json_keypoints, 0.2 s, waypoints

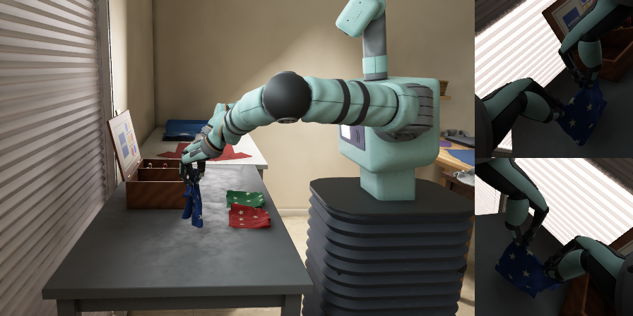R 551 -69 162, 0 22 -98, 98 19 4, 0, tips 13 30 105, 18 41 105, 4 44 105. L 551 3 162, 0 -23 -97, -98 19 -5, 0, tips 14 -30 105, 19 -42 105, 4 -44 105. Base. Camera 520 1014 478, -9 -97 -24, -100 8 3
{"right": {"points": [550.5, -94.8, 279.6, 540.9, -70.5, 162.0, 560.6, -66.8, 162.9], "thumb": [13.3, 30.1, 105.1], "index": [18.1, 41.0, 105.2], "middle": [3.9, 43.6, 104.6]}, "left": {"points": [550.1, 29.8, 279.2, 540.8, 4.6, 161.8, 560.5, 0.8, 162.8], "thumb": [13.6, -30.5, 105.1], "index": [19.3, -41.7, 105.4], "middle": [4.2, -43.6, 104.9]}, "base": [0.0, 0.0, 0.000]}

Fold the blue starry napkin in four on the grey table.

{"right": {"points": [550.6, -94.7, 279.3, 534.4, -71.7, 161.5, 567.1, -65.5, 162.9], "thumb": [13.3, 22.1, 104.1], "index": [18.1, 56.0, 105.1], "middle": [3.9, 57.6, 104.6]}, "left": {"points": [550.1, 29.9, 279.0, 540.9, 4.7, 161.6, 560.5, 0.9, 162.6], "thumb": [15.3, -52.0, 96.4], "index": [15.6, -27.0, 98.8], "middle": [4.2, -38.2, 102.1]}, "base": [0.0, -0.1, 0.000]}
